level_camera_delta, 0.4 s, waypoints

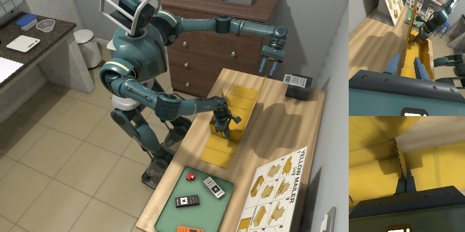R 169 1118 839, 24 96 -11, -41 0 -91, 3. L 371 930 1065, -42 53 -73, -90 -14 42, 40. Base. Camera 1153, -6 75 66, 100 8 0

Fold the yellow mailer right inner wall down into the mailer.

R499505499500500501501 L477533450501500503488 B500500500
